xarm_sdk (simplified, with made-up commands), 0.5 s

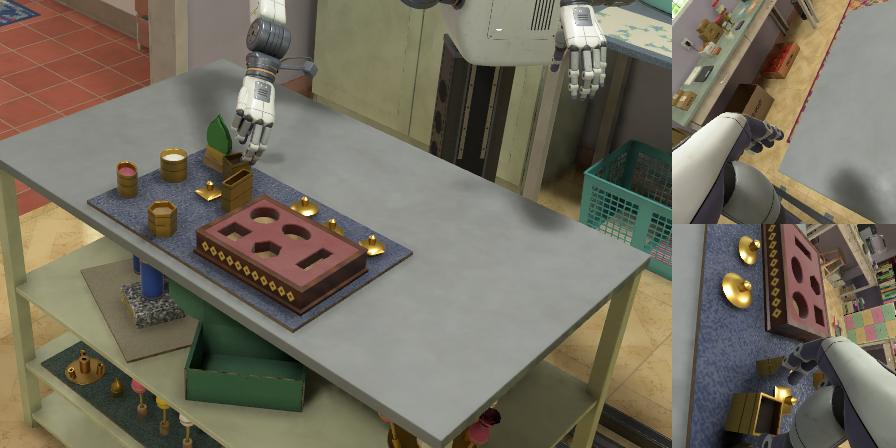R 327 -621 87, 0 -36 -93, 100 5 -2, 60, tips 15 9 124, 24 84 125, 6 84 125, -10 40 66, -21 39 60. L 450 -29 290, 0 0 -100, -100 0 0, 96, tips 15 12 123, 21 -106 124, 4 -106 125, -13 -107 122, -28 -104 102. Base. Camera 2106 -821 1087, -82 18 -55, 17 98 7
right.set_servo_cartesian([327.4, -620.5, 87.3, -178.7, 20.9, 93.4])
right.set_gripper_position(531)
right.move_thumb(15.0, 9.2, 124.5)
right.move_index(23.8, 84.4, 125.4)
right.move_middle(6.1, 83.9, 125.4)
right.move_ring(-9.7, 40.4, 66.3)
right.move_little(-21.2, 39.2, 59.8)
left.set_servo_cartesian([450.4, -29.3, 289.6, 180.0, 0.0, -90.0])
left.set_gripper_position(850)
left.move_thumb(15.0, 12.0, 123.1)
left.move_index(21.1, -105.6, 124.2)
left.move_middle(3.9, -106.2, 125.3)
left.move_ring(-12.6, -106.9, 121.5)
left.move_little(-28.2, -104.4, 102.2)
base.move(0.0, 0.0, 0.0)

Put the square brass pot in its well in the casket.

right.set_servo_cartesian([326.1, -625.7, 88.6, -178.2, 22.8, 71.9])
right.set_gripper_position(533)
right.move_thumb(15.2, 8.8, 124.4)
right.move_index(23.8, 84.6, 125.4)
right.move_middle(6.0, 84.1, 125.4)
right.move_ring(-9.8, 40.5, 66.5)
right.move_little(-20.6, 39.2, 59.1)
left.set_servo_cartesian([450.3, -29.5, 289.7, 180.0, 0.0, -90.0])
base.move(0.0, -0.1, 0.0)
